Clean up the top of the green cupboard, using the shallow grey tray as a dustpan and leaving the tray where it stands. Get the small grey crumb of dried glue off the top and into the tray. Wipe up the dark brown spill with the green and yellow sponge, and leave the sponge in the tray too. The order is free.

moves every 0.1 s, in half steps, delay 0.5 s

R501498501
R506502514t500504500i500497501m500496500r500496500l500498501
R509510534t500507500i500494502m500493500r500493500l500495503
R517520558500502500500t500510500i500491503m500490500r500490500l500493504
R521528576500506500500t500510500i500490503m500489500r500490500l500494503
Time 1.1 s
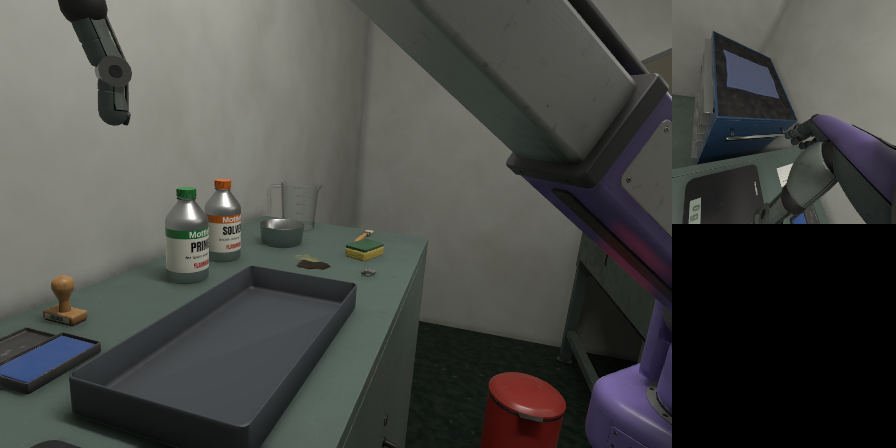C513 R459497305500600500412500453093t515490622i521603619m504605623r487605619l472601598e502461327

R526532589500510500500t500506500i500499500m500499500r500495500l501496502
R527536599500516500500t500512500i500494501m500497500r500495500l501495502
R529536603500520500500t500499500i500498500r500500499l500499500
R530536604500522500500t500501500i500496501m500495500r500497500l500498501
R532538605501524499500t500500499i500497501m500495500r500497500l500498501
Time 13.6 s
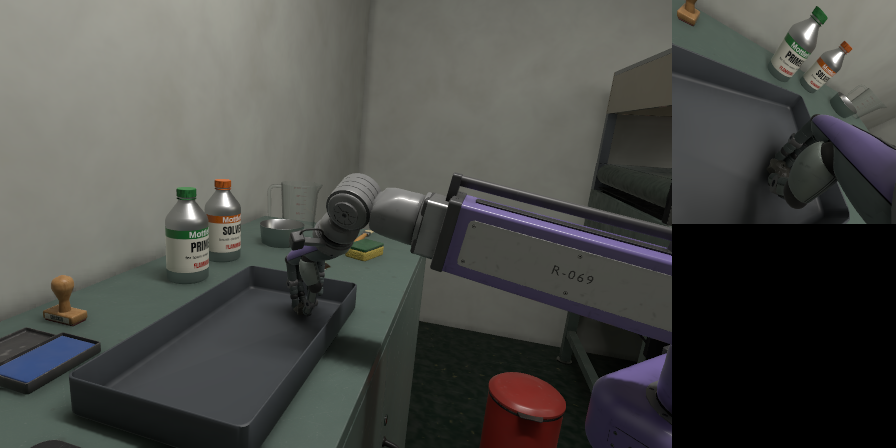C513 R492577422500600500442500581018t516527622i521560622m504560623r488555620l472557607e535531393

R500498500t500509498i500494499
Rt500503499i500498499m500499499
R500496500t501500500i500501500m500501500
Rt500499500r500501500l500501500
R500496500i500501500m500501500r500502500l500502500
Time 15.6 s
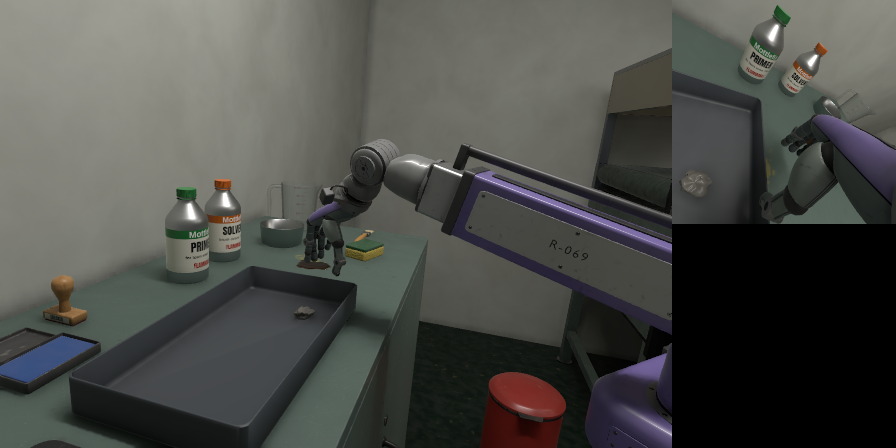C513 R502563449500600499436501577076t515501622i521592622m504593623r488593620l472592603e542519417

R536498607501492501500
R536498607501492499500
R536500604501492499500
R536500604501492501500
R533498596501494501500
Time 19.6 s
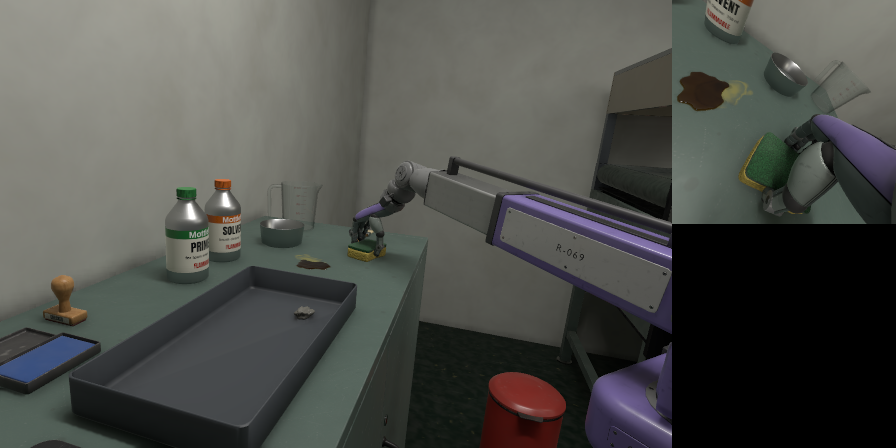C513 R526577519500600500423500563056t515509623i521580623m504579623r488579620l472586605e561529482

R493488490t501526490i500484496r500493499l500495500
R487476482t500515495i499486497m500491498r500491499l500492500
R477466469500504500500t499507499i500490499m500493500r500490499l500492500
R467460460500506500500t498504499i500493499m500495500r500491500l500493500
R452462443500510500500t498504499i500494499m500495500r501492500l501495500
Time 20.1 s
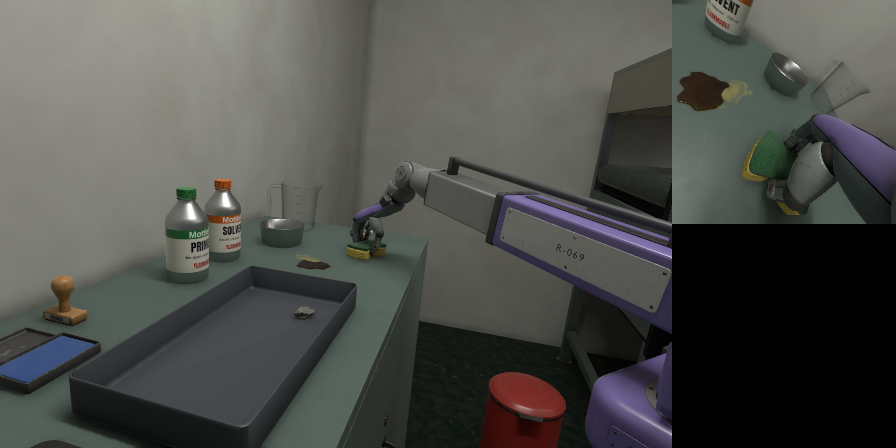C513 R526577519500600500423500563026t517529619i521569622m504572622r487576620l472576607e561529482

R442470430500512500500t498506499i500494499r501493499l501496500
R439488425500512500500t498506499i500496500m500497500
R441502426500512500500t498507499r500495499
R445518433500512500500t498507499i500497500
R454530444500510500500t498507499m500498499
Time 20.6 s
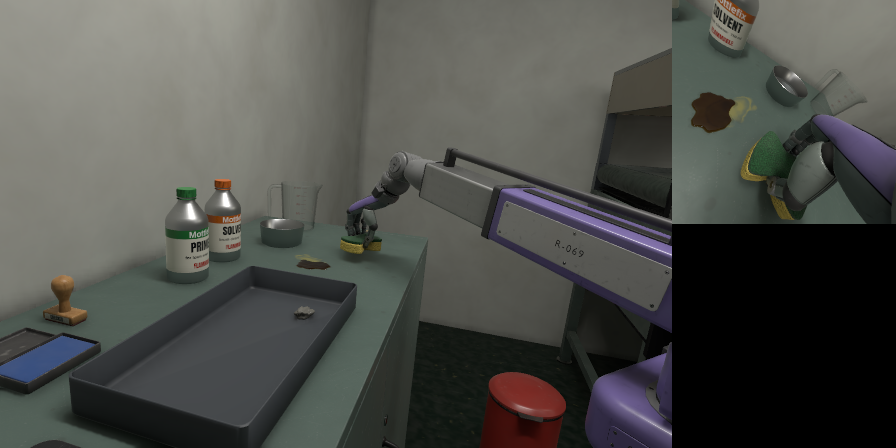C513 R520570513500600500425500566028t518524621i521567623m504568623r487567620l472566608e557525477

R465534455500508500500
R472534465
R480528475500502500500t498509499
R487524482
R494514489
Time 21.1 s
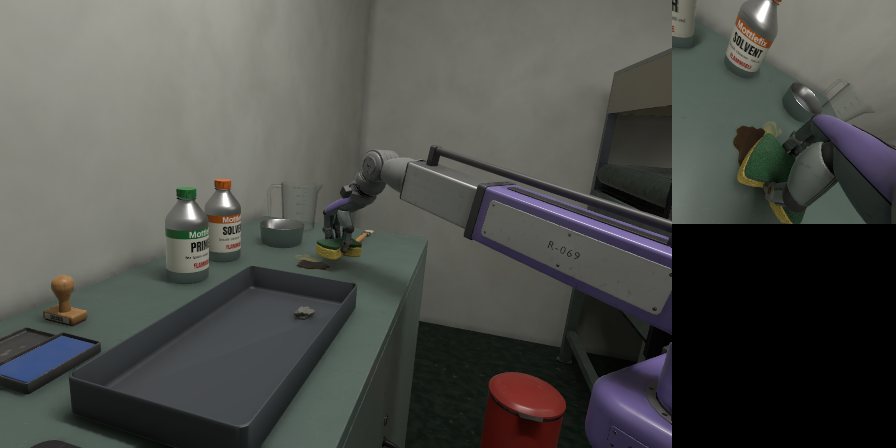C513 R505570495500600500432500574036t517517623i521569623m504567623r487564620l472563608e544523460

Ri500497500
hold
hold
R489502512t500509499
R478502523
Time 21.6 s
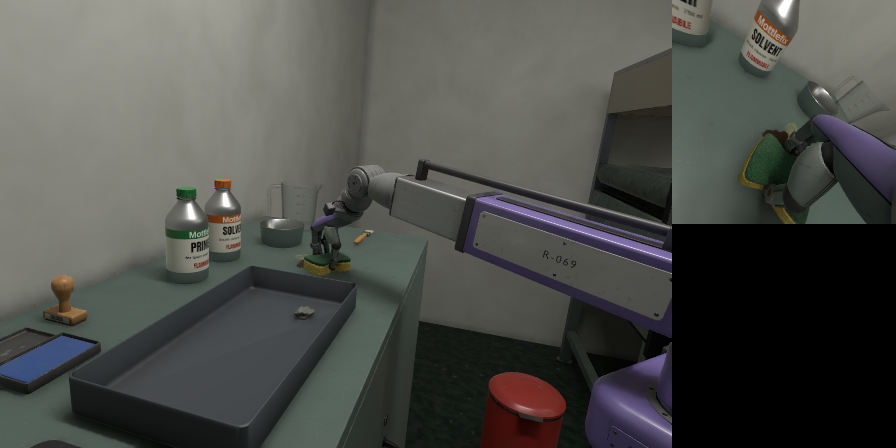C513 R500578488501600500435500576038t516515623i521569623m504568623r487564620l472563608e537530452

R469502532m500498500
R468502536
R465502539
R464500540501500501500
R465500539
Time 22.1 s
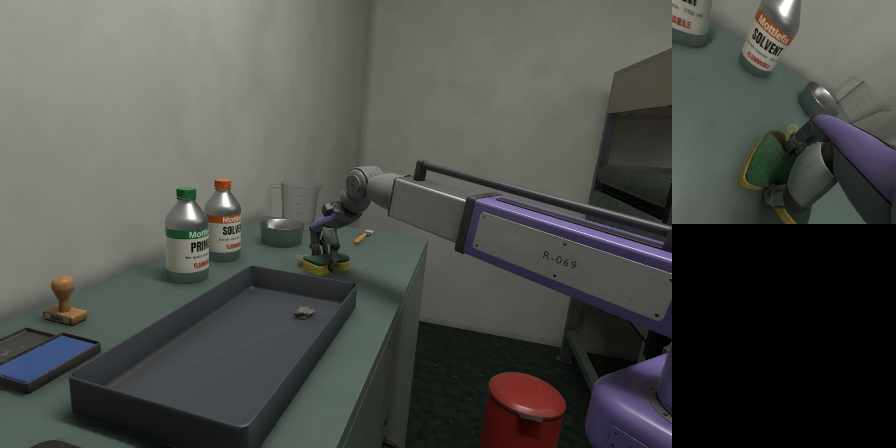C513 R498578490501600500435501576040t516513623i521569624m504567623r487564620l472563608e537530452

R465502533
R466502512
R474502486
R495502468
R518502461
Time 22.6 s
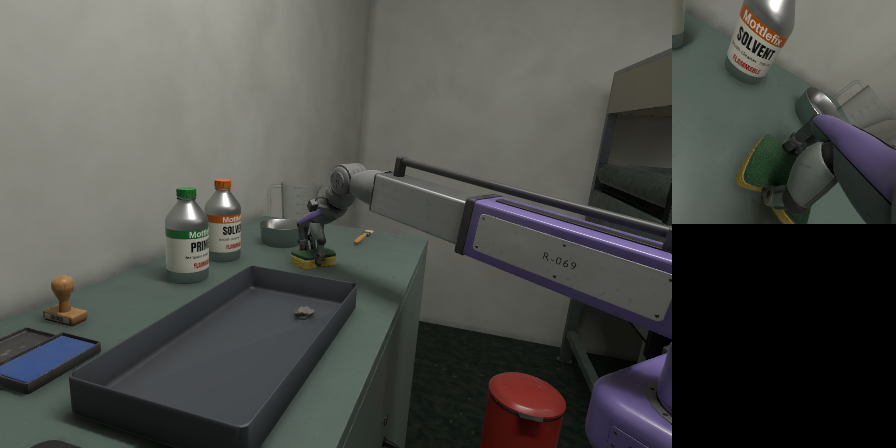C513 R490578499501600500435501576041t517512623i521569623m504567623r487564620l472563608e529530461

R530500460
R535500458
R535502458
R535502461
R532500464
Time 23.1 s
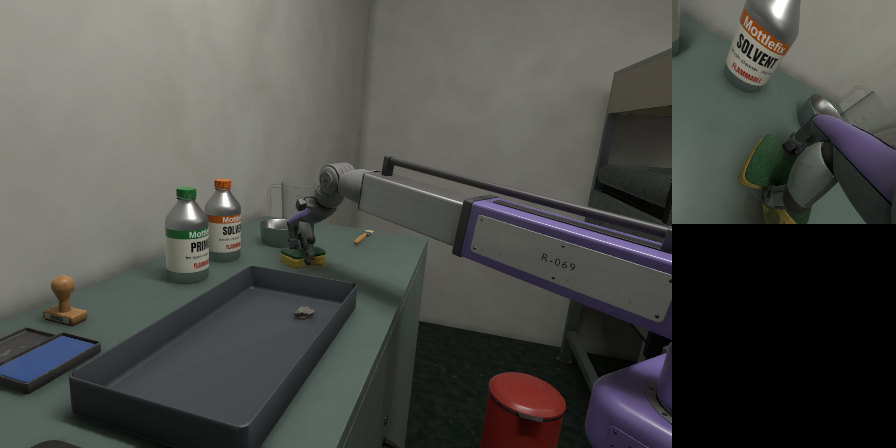C513 R486578497500600500435500576039t516514623i521569624m504567624r487564620l472563608e524530461

R528500468
R517500480
hold
hold
hold
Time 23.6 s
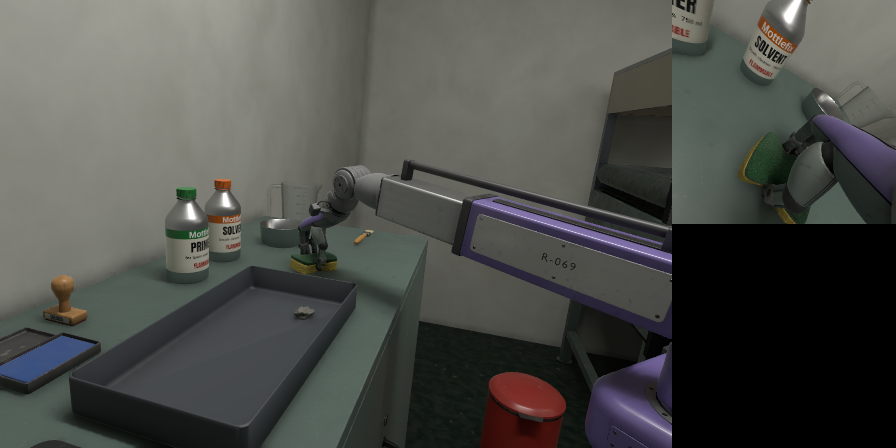C513 R493578488500600500435500576039t517514623i521569624m504567624r487564620l472563608e531530453

R498484490
R497464480
R491446466
R486436454
R480434437
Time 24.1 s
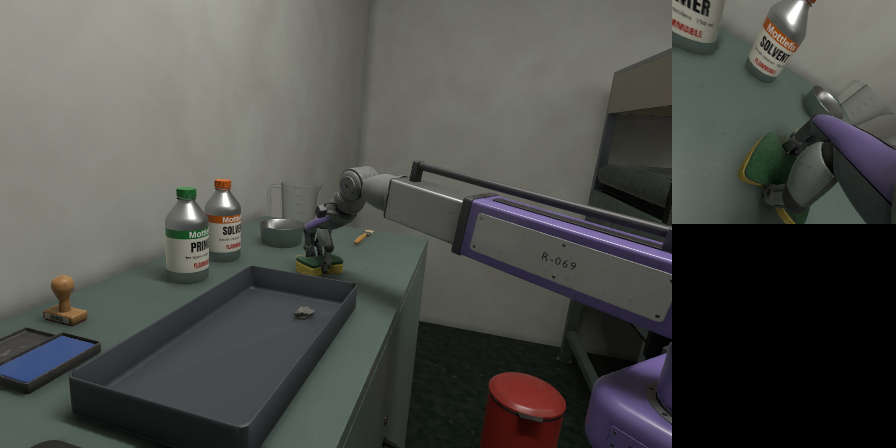C513 R496578485500600500435500576039t517514623i521569624m504567624r487564620l472563608e534530449

R476438418
R471452406
R470466399
R467482396
R468492395
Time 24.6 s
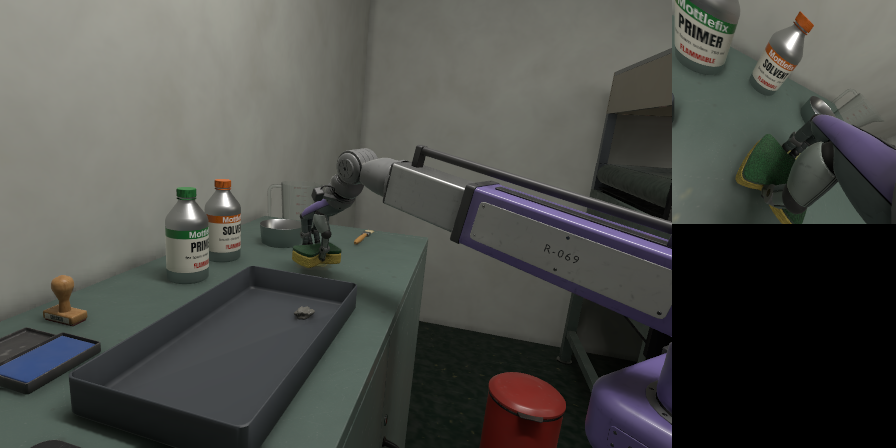C513 R493565476500600500435500576040t517514623i521569624m504568624r487564620l472563608e532520441

R467498393
R467500393
R468504395
R470512396
R471524400
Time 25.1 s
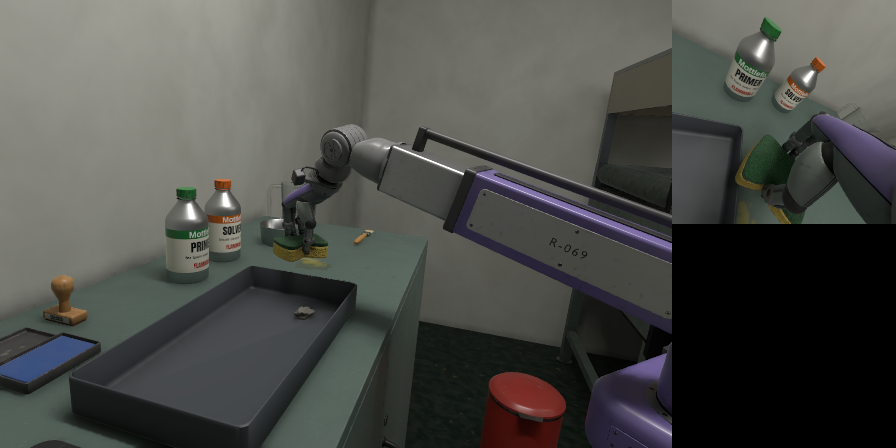C513 R485558451500600501435500576040t517514623i521569624m504568624r487564620l472563608e526514419

R471534409
R475544423
R480548437
R486548454
R491544466
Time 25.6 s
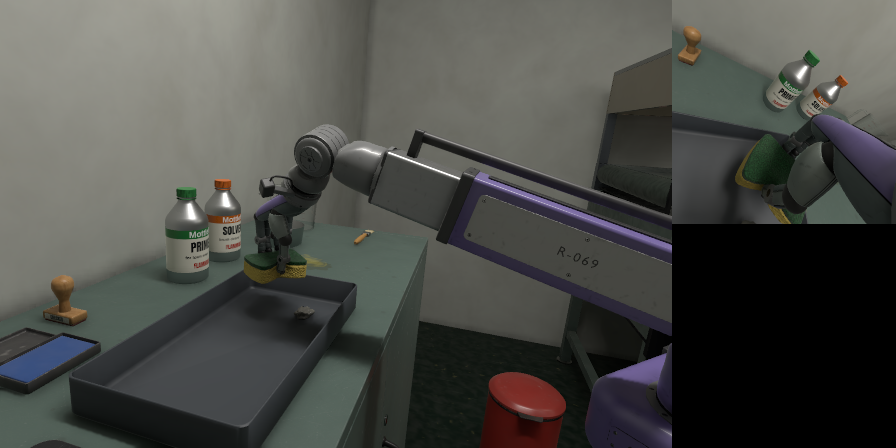C513 R477559426500600501435500576040t517514623i521569624m504568624r487564620l472563608e521515401

R494536477
R497526486
R500516492
hold
hold
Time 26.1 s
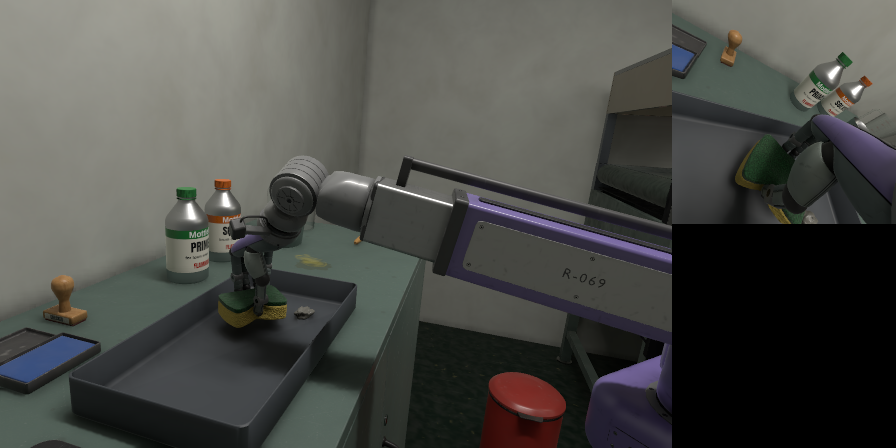C513 R471571409500600500435500576040t517514623i521569624m504568624r487564620l472563608e516524386

hold
R500498500t498508499i501500500m500501500r501500500l499502500
R500496500t498497500i501512500m500514501r500515502l499514499
Rt498486500i500525498m500523501r500525501l499528495
R500496500t498484499i500526497m501524500r501527499l500525495
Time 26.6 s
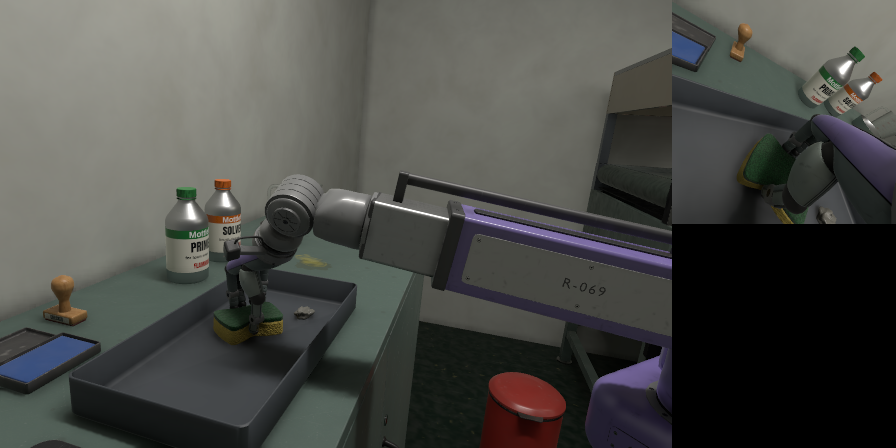C513 R471576407500600500435500576040t517514623i521569624m504568624r487564620l472563608e516529383

R500496500t499485498i500519496m501520498r501522498l501515496
Rt500493498i500508498m500511498r500514497l501511496
R501496499t500498499r500506498
hold
R500496500
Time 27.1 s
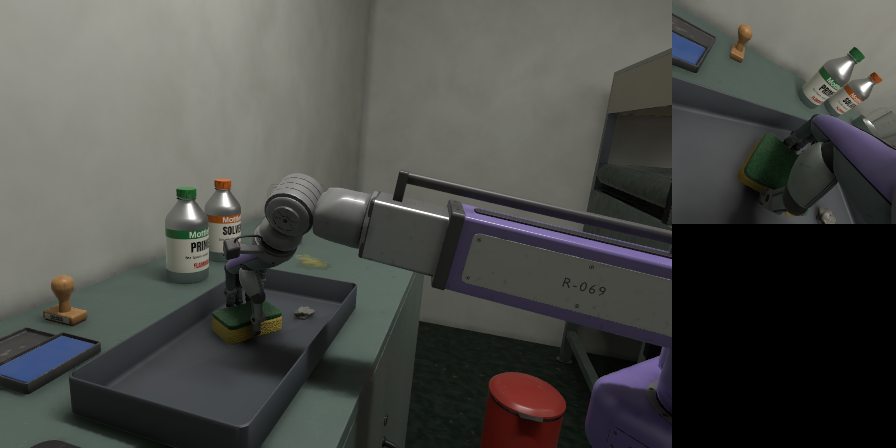C513 R471576407500600500435500576074t515502623i521592622m504589625r487588622l471588605e516529383

R501494501
R501482501
R503470500
R501456499
R501444499
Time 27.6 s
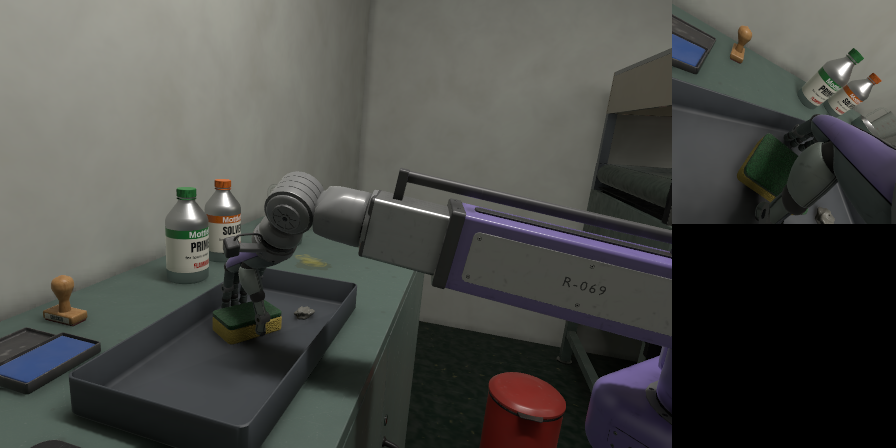C513 R471575407500600500435500576090t515495622i521599620m504600623r488601619l472598600e516528383

R504430499
R510418498
R515416495
R520420494
R520430494
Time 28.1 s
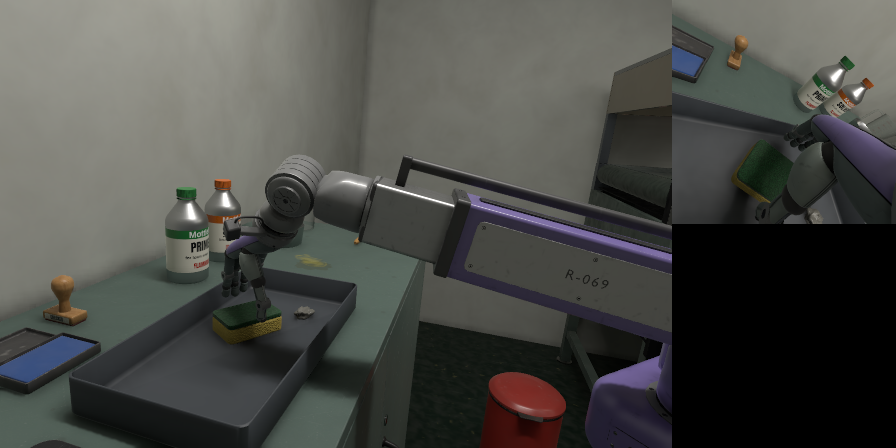C513 R471566407500600500435500576090t515495622i521599620m504600623r488601619l472598600e516521383

R523440494
R520452494
R518462495
R510478498
hold
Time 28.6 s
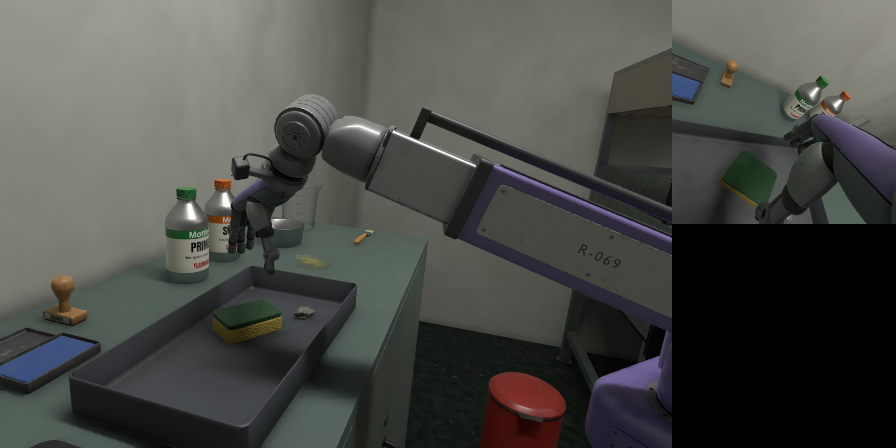C513 R474546406500600500435500576090t515495622i521599620m504600623r488601619l472598600e518505382

R500500500
hold
hold
hold
hold
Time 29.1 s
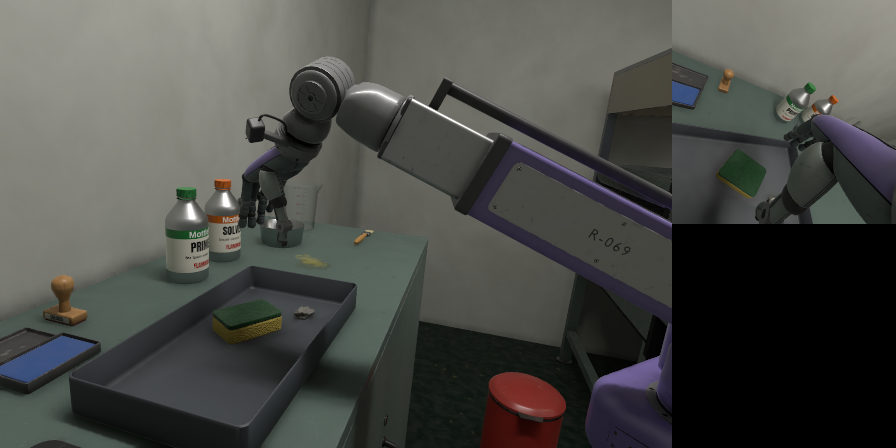C513 R478538405500600500435500576090t515495622i521599620m504600623r488601619l472598600e521498381

R501500501
hold
hold
hold
hold
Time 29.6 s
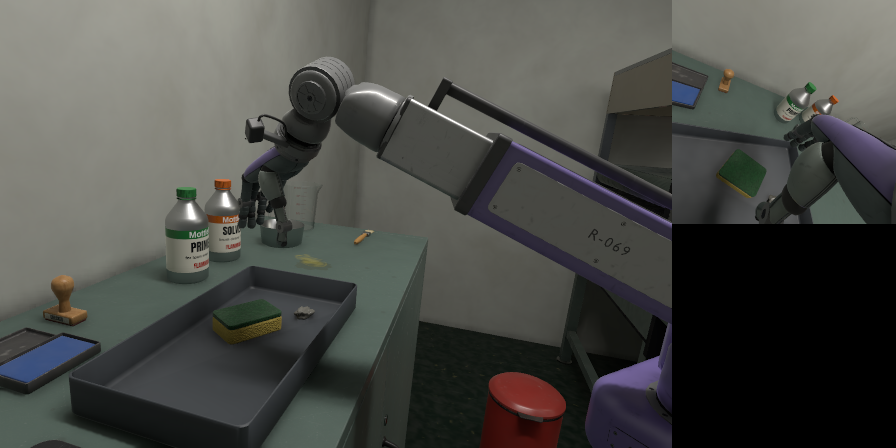C513 R478539405500600500435500576090t515495622i521599620m504600623r488601619l472598600e521498381

hold
hold
hold
hold
hold
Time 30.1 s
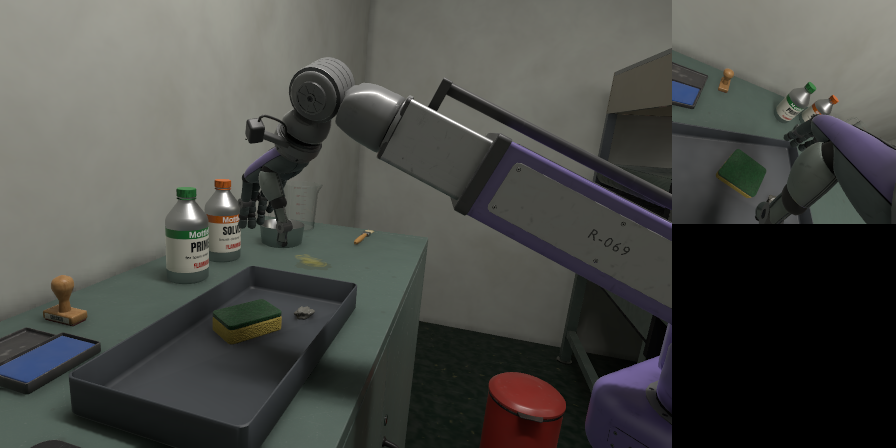C513 R478539405500600500435500576090t515495622i521599620m504600623r488601619l472598600e521498381

hold
hold
hold
hold
hold
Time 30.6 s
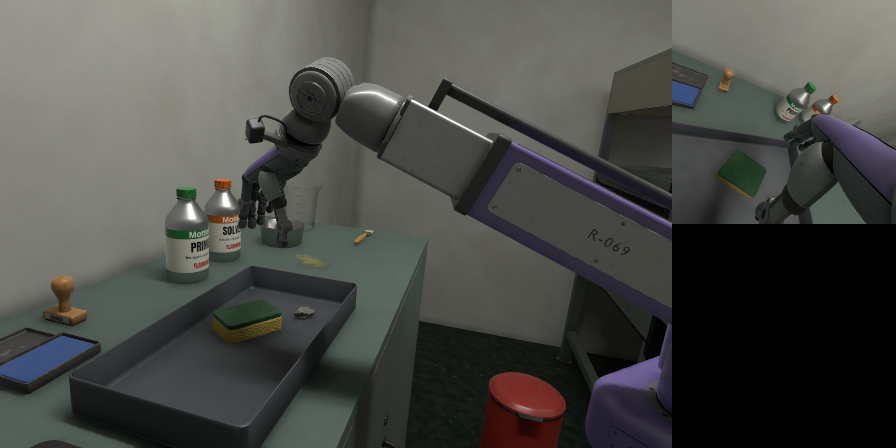C513 R478539405500600500435500576090t515495622i521599620m504600623r488601619l472598600e521498381

hold
hold
hold
hold
hold
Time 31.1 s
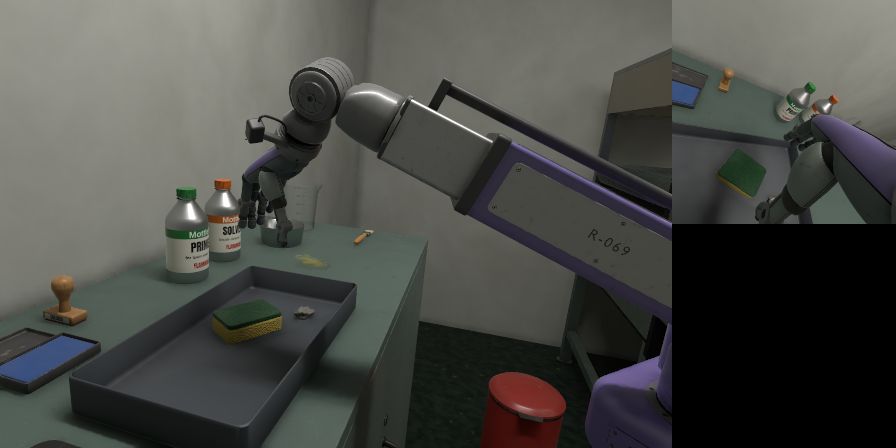C513 R478539405500600500435500576090t515495622i521599620m504600623r488601619l472598600e521498381

hold
hold
hold
hold
hold
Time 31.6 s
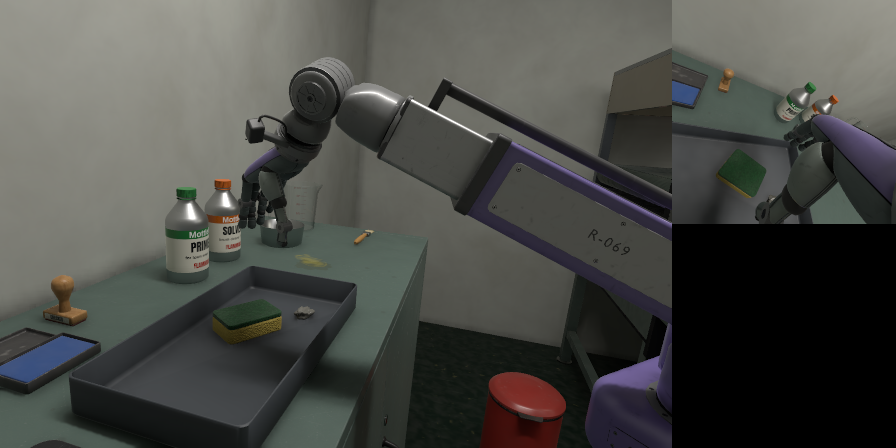C513 R478539405500600500435500576090t515495622i521599620m504600623r488601619l472598600e521498381

done
